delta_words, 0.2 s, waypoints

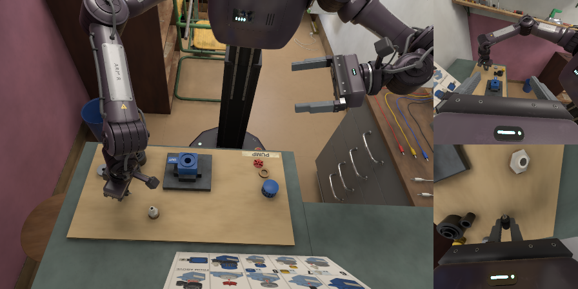R -236 731 346, -21 98 4, -23 0 -97, 18. L 202 390 446, -95 29 10, 8 -10 99, 110. Base. Camera 783, 5 81 58, 100 -6 0

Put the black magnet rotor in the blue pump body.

R near 5 tipnear 3 cw 5 tipright 12 close 6 L left 1 tipaway 0 B500500500
